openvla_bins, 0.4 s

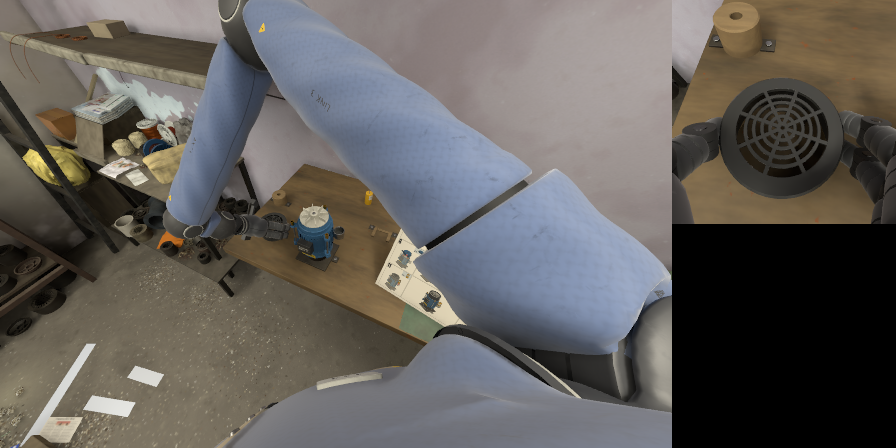R -244 5 879, 27 1 96, 92 31 -26, 100, tips 0 -64 177, 15 59 178, -15 59 178. Base. Head -20 49. Camera 709, 0 -65 -76

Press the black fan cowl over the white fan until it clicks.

127 101 96 128 128 128 141 128 129 128 128 127 128 128 127 128 128 128 128 128 128
